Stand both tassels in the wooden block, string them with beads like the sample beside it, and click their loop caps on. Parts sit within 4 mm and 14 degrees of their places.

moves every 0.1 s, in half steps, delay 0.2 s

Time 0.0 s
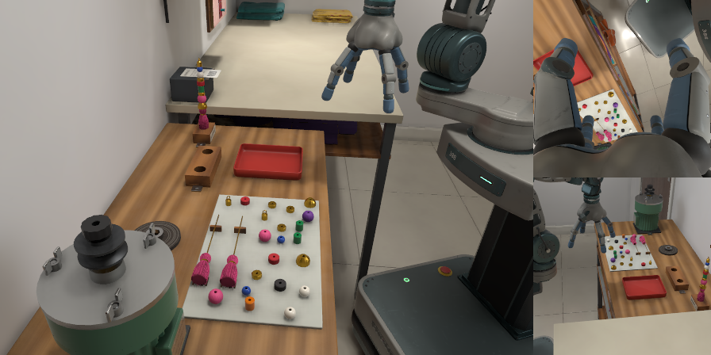C532 R554581471500600500528500404160t500407658i593500658m500593658r407500658e618502502

hold
B500500503
B500500512
B500500526
B500500539
R499500498 B500500549
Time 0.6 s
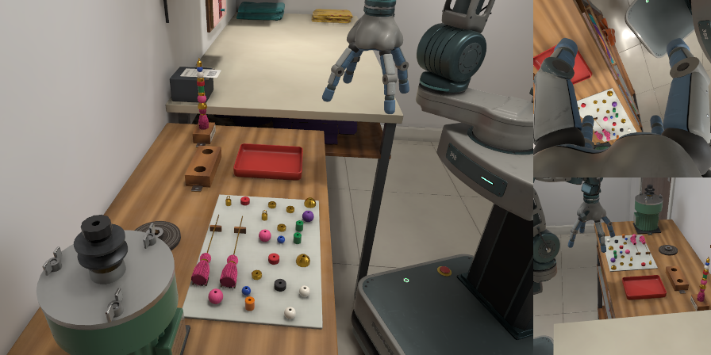C532 R554581469500600500530500405160t500407658i593500658m500593658r407500658e618502501

B500500558
R501500497 B500500565
B500500571
B500500575
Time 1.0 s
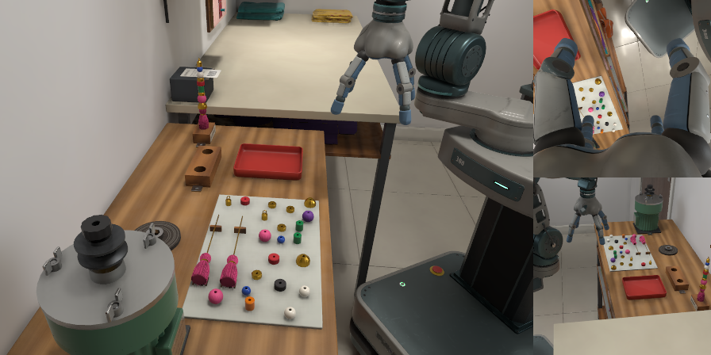C532 R556581453500600500545500411160t500407658i593500658m500593658r407500658e614502496

B500500577
B500500576
B500500574
B500500570
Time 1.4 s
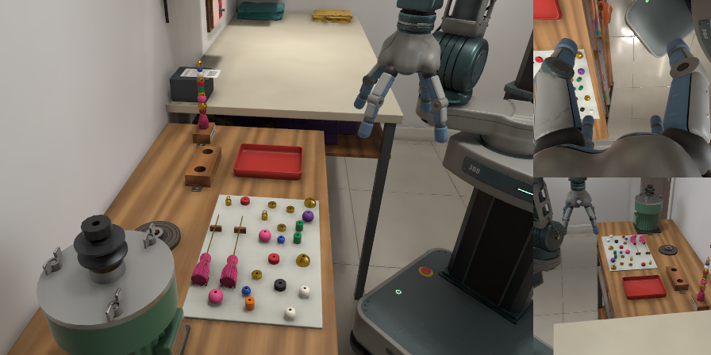C532 R563581432500600500564500423160t500407658i593500658m500593658r407500658e609502487

B500500563
B500500554
B500500544
B500500533
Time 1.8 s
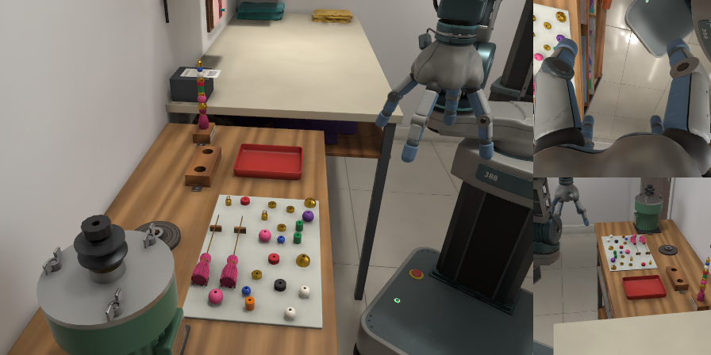C532 R573581415500600500578500438160t500407658i593500658m500593658r407500658e607502478

R498500501 B500500521
B501500509
B508500501
R498500501 B522500499
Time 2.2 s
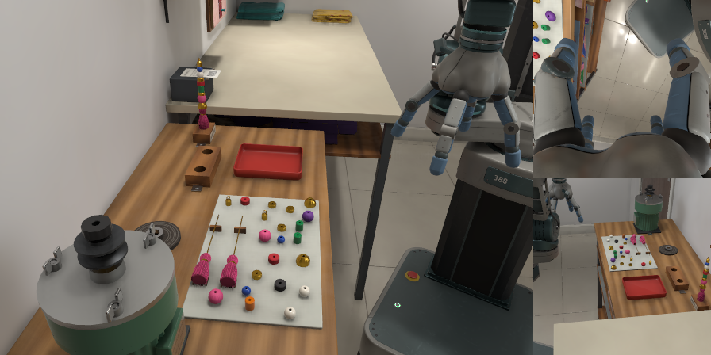C532 R578581408500600500583500445160t500407658i593500658m500593658r407500658e606502473

B538500499
B548500500
B549500500
B542500500
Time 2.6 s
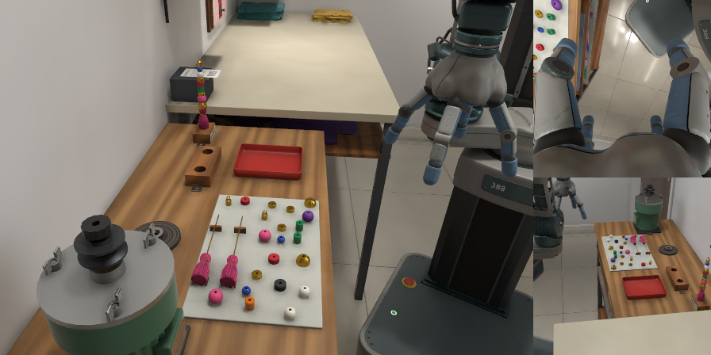C532 R571581399500600500583500445160t500407658i593500658m500593658r407500658e602502466

B530500500
B514500499
B503500495
B500500486
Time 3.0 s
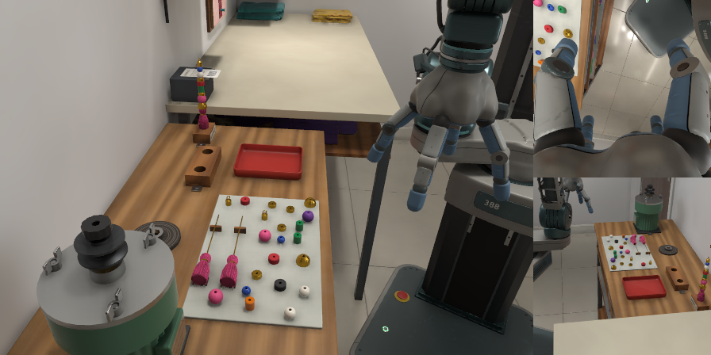C532 R562581385500600500583500445160t500407658i593500658m500593658r407500658e591502451

B502500475
B504500465
B505500455
R501500502 B505500447
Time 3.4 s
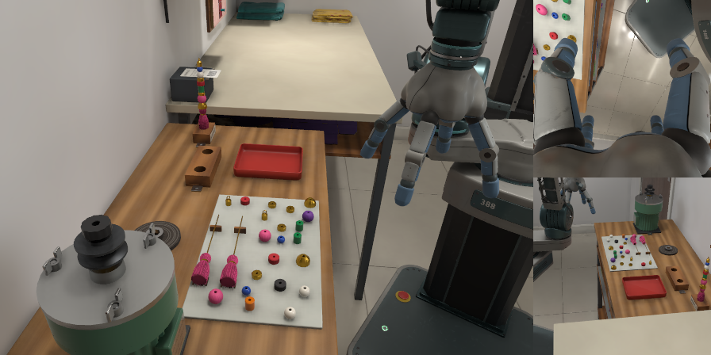C532 R559581388500600500580500441160t500407658i593500658m500593658r407500658e591502451

R499500503 B506500439
B506500433
B507499428
B507499424
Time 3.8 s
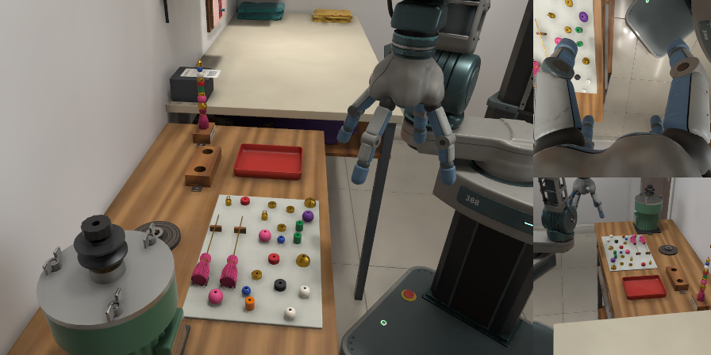C532 R548581401500600500569500428160t500407658i593500658m500593658r407500658e591502457

B508499422
B508499421
B508499421
B507499422
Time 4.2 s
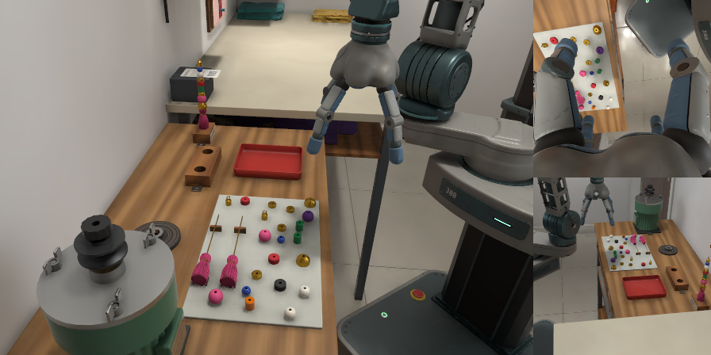C532 R538581420500600500551500414160t500407658i593500658m500593658r407500658e592502464

B507499425
B507499430
B507499437
B506499443
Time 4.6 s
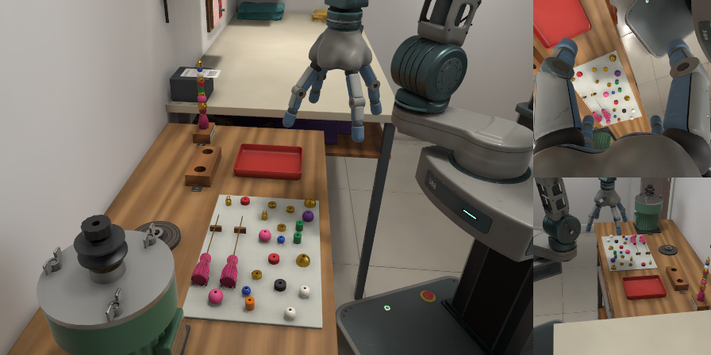C532 R531581441500600500530500405160t500407658i593500658m500593658r407500658e594502472

B504499452
B503499461
B503500470
R499500498 B502500480
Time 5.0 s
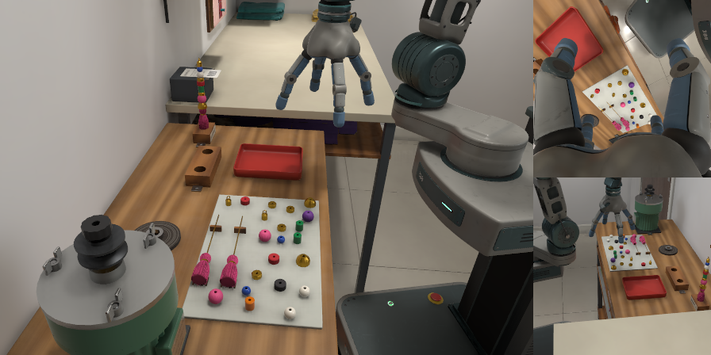C532 R530581456500600500514500401160t500407658i593500658m500593658r407500658e597502476

B501500491
hold
R499500498
hold
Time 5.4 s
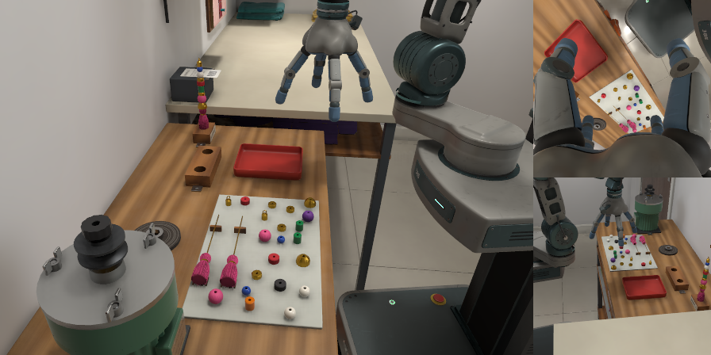C532 R530581461500600500508500400160t500407658i593500658m500593658r407500658e599502478

hold
hold
R484510476496494501500t500508500i492500500m500492500r508500500
R470522452493488503500t500512500i488500500m500488500r512500500
R461528440491484504500t500511500i489500500m500489500r511500500
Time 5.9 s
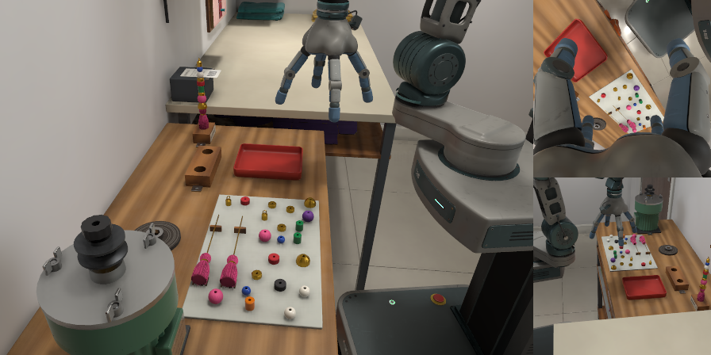C532 R530581460500600500509500400160t500407658i593500658m500593658r407500658e599502478

R461526440491484504500t500511499i490500499m500490499r510500499
R462526442491484504500t500511500i489500500m500489500r511500500
R461526440489484504500t500511500i489500500m500489500r511500500
R462526442490486506500t500512500i489500500m500489500r511500500
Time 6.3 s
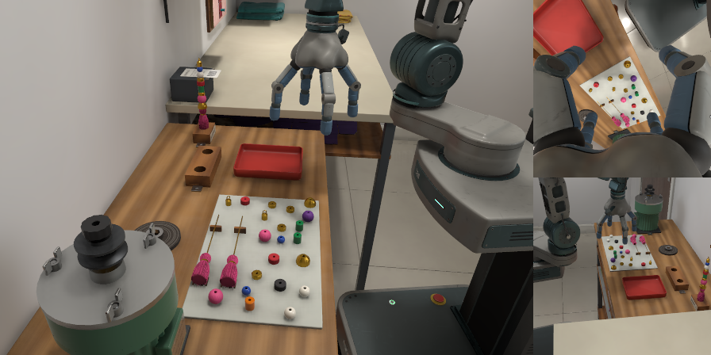C532 R523586449498600494519495402141t500421658i580500658m500580658r420500658e590501475

R462524442490486506500t500511500i489500500m500489500r511500500
R462526442491484504500t500511500i489500500m500489500r511500500
R462526442491484504500t500512500i489500500m500489500r511500500
R462526442490486506500t500512500i489500500m500489500r511500500
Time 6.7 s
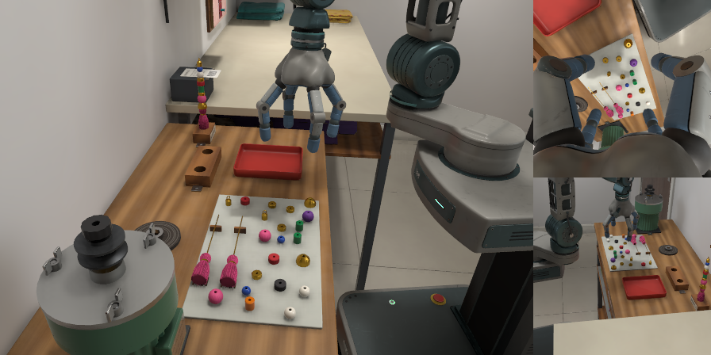C532 R515591436496599487530489405113t500436658i567500658m500567658r433500658e579501470

R464524441490486506500t500512500i488500500m500488500r512500500
R462524442491484504500t500512500i488500500m500488500r512500500
R462526442491484504500t500512500i488500500m500488500r512500500
R462526442491486504500t500513500i487500500m500487500r513500500
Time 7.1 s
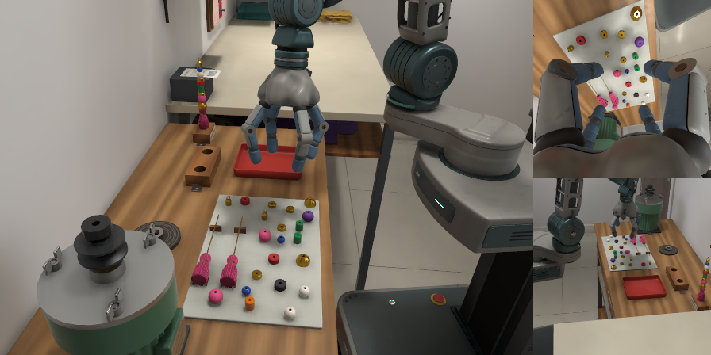C532 R507597424495598480540484410085t500450658i554500658m500554658r446500658e568502465

R462524442490486506500t500513500i487500500m500487500r513500500
R461524440490484506500t500513500i487500500m500487500r513500500
R461524440489484504500t500506500i487500500m500487500r513500500
R461524440491486504500t500506500i488500500m500488500r512500500
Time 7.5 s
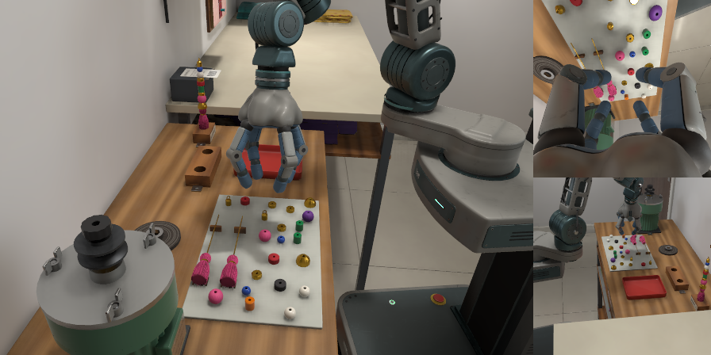C532 R499602411496596473551479416054t500466658i539500658m500539658r461500658e557505458

R462524442491486506500t500505499i494500498m500494498r506500498
R462524442491486506500t500513495i485500493m500485493r515500493
R463522446491488504500t500504498i493500497m500493497r507500497
R469518454494492502500t500506497i488500495m500488495r512500495
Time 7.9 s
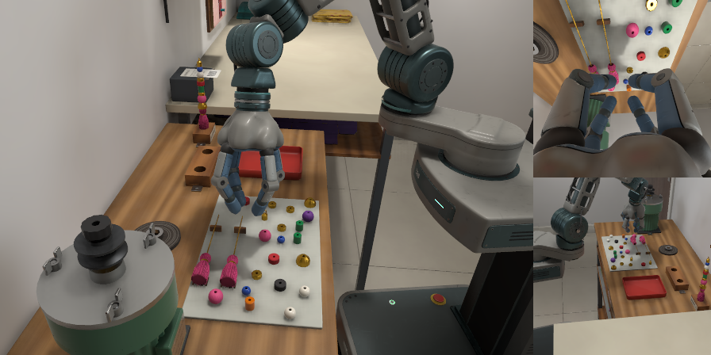C532 R491607398496594467560475424031t500476658i526500658m500526658r474500658e546509451

R478512466t500496502i504500502m500504502r496500502
R491506482t500501500i499500500m500499500r501500500
R496502495t500494503i508500504m500508504r492500504
hold
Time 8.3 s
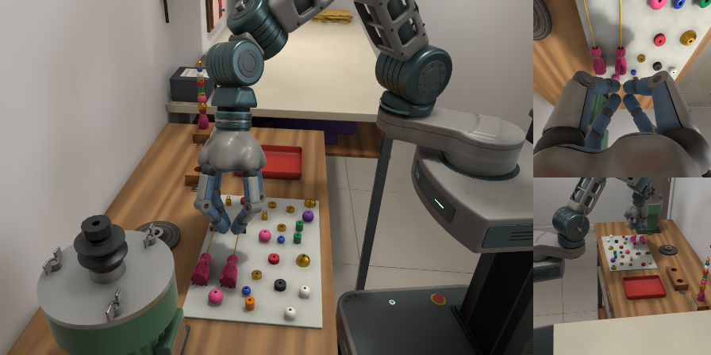C532 R485611389498593463565473429014t500482655i516500653m500516653r484500653e538514445

Ri505500503m500505503r495500503
hold
R501518508
R502552521
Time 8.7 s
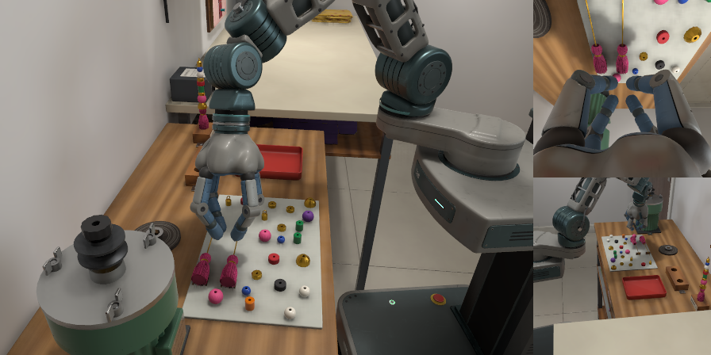C532 R484612388497593463565474429027t500477657i523500657m500523657r477500657e537514444

R502574527
R503574525500502500500
R502558516
R502542510
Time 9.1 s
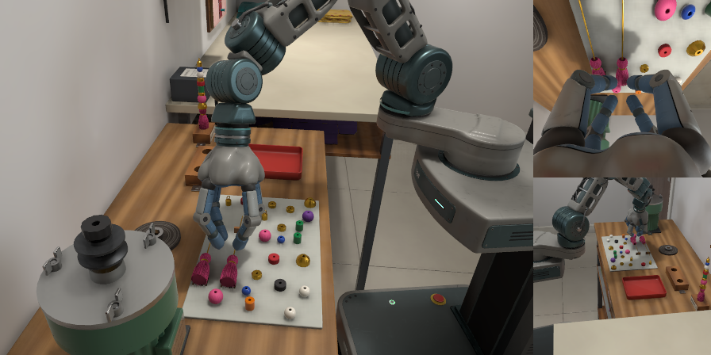C532 R484621391497593463565473429028t500477658i524500658m500524658r476500658e534517444

R500530506
R500522504
R500514504
R501508502
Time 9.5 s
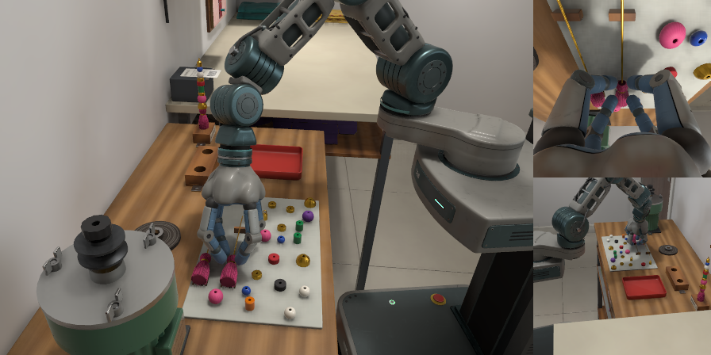C532 R485630394497593463565473428028t500477658i524500658m500524658r476500658e531521444

hold
R500502500500500500500
hold
hold
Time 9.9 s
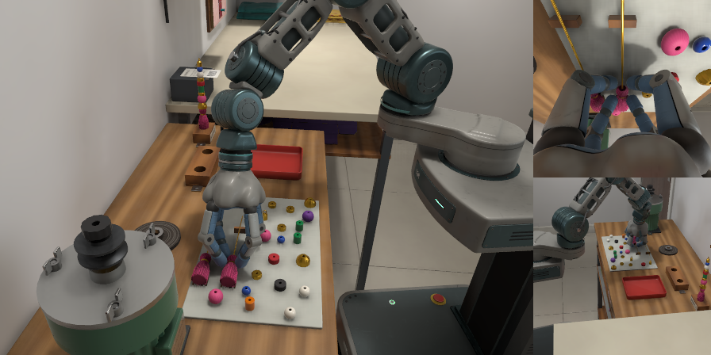C532 R485632394497593463565474428028t500477657i523500657m500524658r476500658e530521444

Rt500499500
Rt500504500i495500500m500495500r505500500
R500504500
Rt500505500i495500500m500495500r505500500
R502504499t500505500i495500500m500495500r505500500
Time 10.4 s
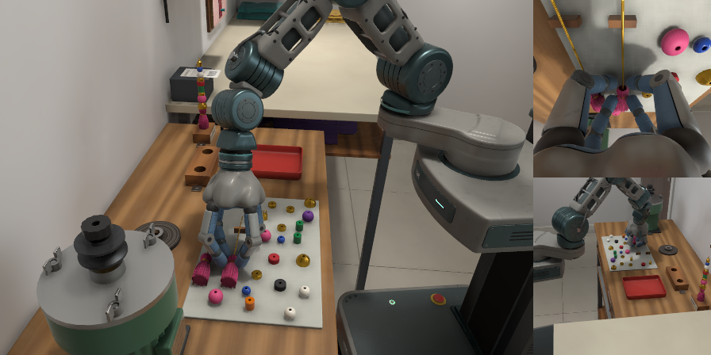C532 R485632394497593463565474428026t500477657i523500657m500523658r477500658e530521444

R502506499t500505500i495500500m500499499r501500499
Rt500503500i495500500m500500499r500500499
Rt500502499i496500498m500493497r507500497
Rt500503498i495500497m500490496r510500496
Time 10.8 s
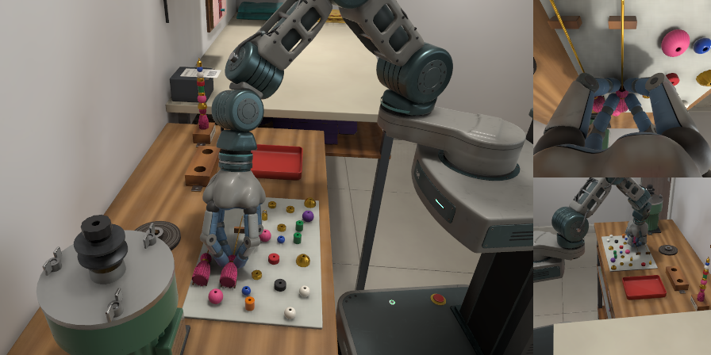C532 R485632394496593463565474428017t500483658i517500658m500520658r480500658e530521444

R499502498
R499490498m500492497r508500497
R501476502
R498460512507498502500
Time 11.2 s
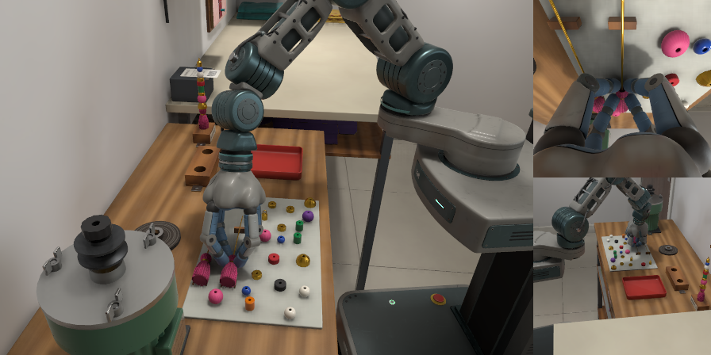C532 R485633394497593463565474428016t500484657i516500657m500519658r481500658e530522444

R493452526515494505500
R491456542524490507500
R488466556532488509500e529484503
R486474563533486508500
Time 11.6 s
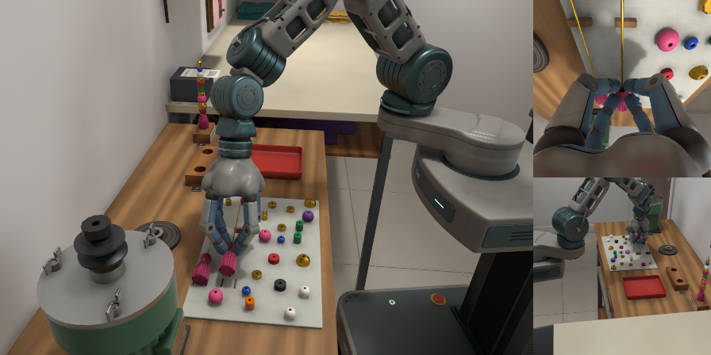C532 R484626397496594467566478428016t500484657i516500657m500519658r481500658e534518445

R485478566536486509500
R485482566536486509500
R485484564536488509500
R486486568534488510500
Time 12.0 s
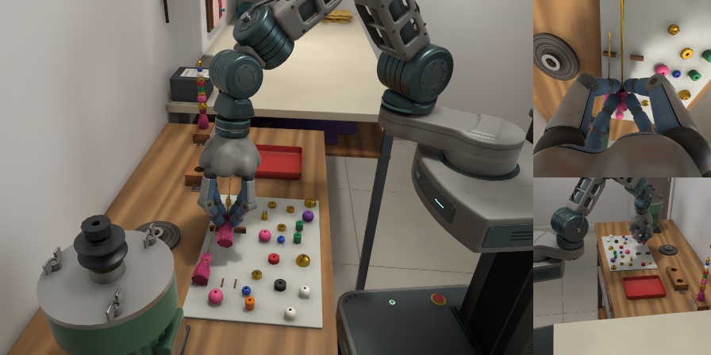C532 R481620410491599489574499432016t500484657i516500657m500519658r481500658e539514445

R486486568536486509500
R486488568536486509500
R483490567536486509500
R484490569537486511500
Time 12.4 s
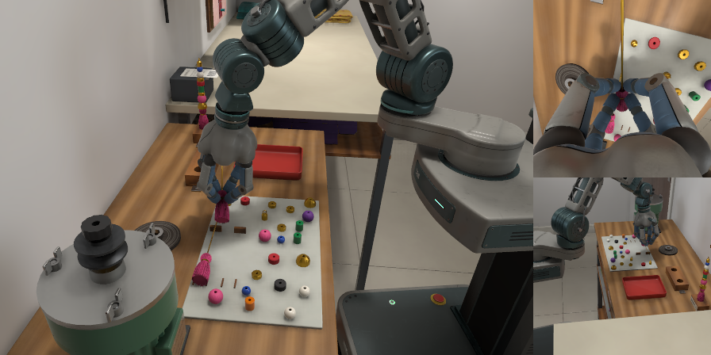C532 R478616425485598512579519441016t500484657i516500657m500519658r481500658e542513443

R487490570537486511500
R486492568537488511500
R484494569536488509500
R484494569536486509500
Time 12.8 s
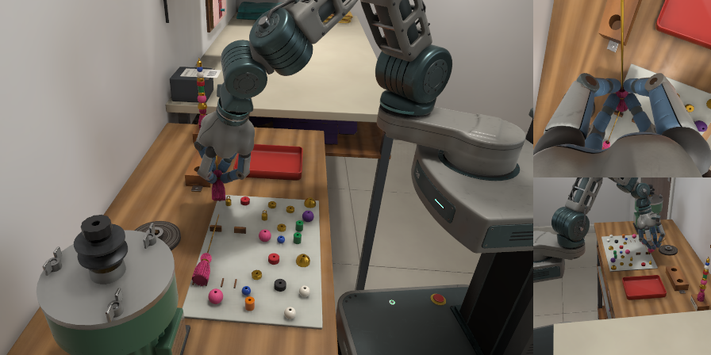C532 R474614440475591533582538456016t500484657i516500657m500519658r481500658e542513440

R485494571536486509500i495501497m499493497r508501497
R487494570535486512500
R485496571535486512500
R485496571536486509500
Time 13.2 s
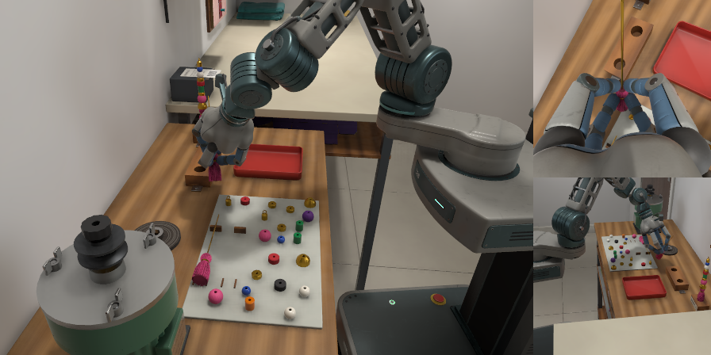C532 R471612455466579551582552475016t500484657i516500657m500519658r481500658e540515438

R485498571536486509500
R485500571534486510500e478534498
R487502570534486510500i495501498m499493497r508501496e473542498
R487502570532488509500i495501498m499493497r508501496e470542501
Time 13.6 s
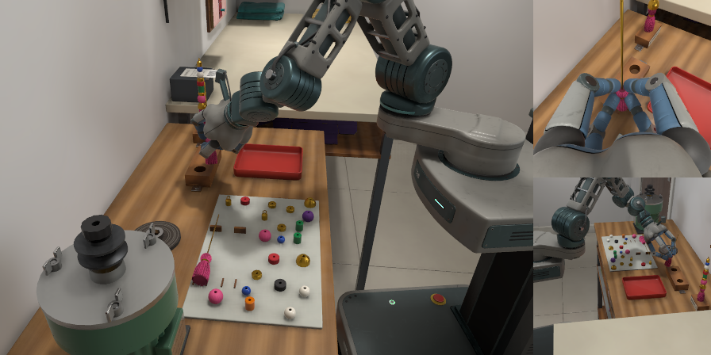C532 R467611470455561565579561497016t500484657i516500657m500519658r481500658e537519436

R485506566527490509500i495501498m499493497r508501496e468540506
R489510554515494505500i495501498m499493497r507501497e479532517
R494512539505498502500i495501498m499493497r507501497
R497506519i495501498m499493497r508501497
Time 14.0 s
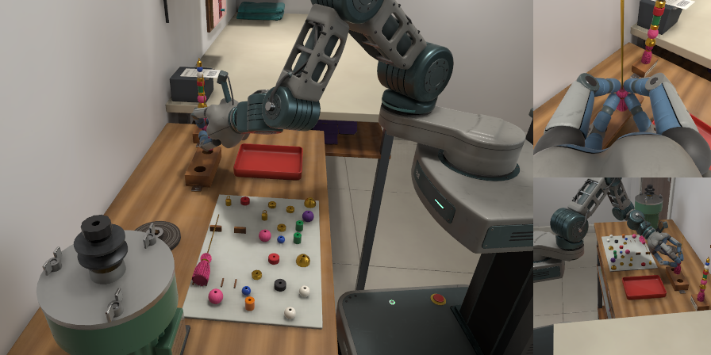C532 R464611484446543572574564517016t500484657i516500657m500519658r481500658e531527437

Ri495501498m499493497r508501497
Ri495501498m499493497r508501497
Ri496501498m499493497r508501497
Ri496501498m499493497r508501496
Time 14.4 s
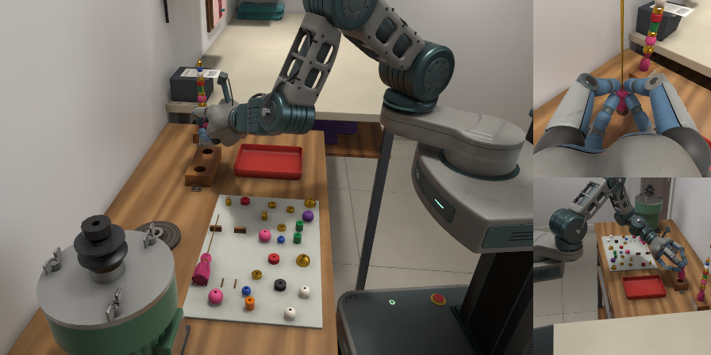C532 R463612489445541573574565519016t500484657i516500657m500519658r481500658e529529439

R500504500i496501498m499493497r508501496
R500510500497500497500i496501498m499493497r508501496
R500514500496500495500i497501498m499494497r507501497
R500514500497500497500t500502499i497501499m499495498r506501498
R500512500i497501499m499495498r506501498
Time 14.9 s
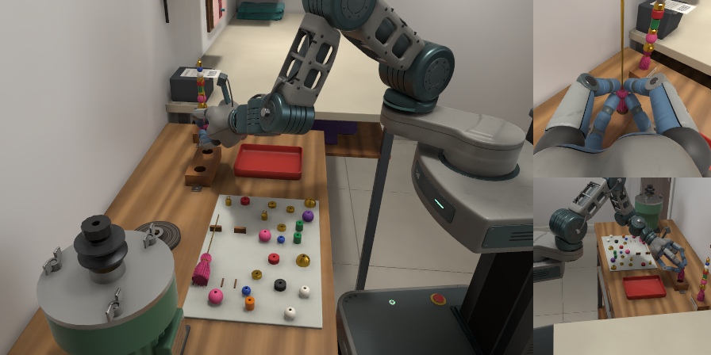C532 R463613489445542572574564519016t500484657i517500657m500519658r481500658e529530440

R500510500i497501499m499494498r506501497
R500510500i497501499m499493498r507501497
R500510500i497501499m499493498r507501497
R500508500i497501498m499494497r506501497
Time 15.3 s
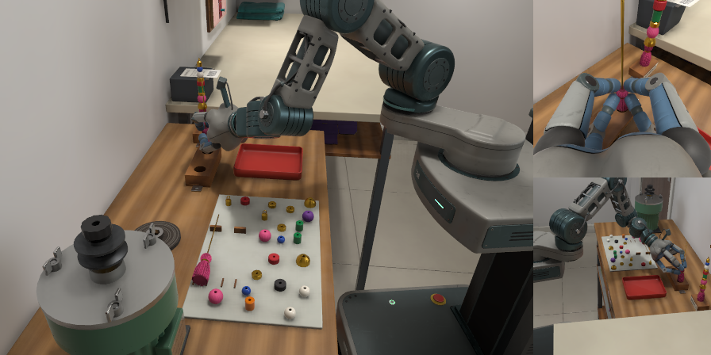C532 R463616489446544572575564518017t500483657i517500657m500519658r481500658e528530440

Ri497501498m499494497r506501497
Ri497501498m499494497r506501497
Ri497501499m499494498r506501497
Ri497501499m499494498r506501497
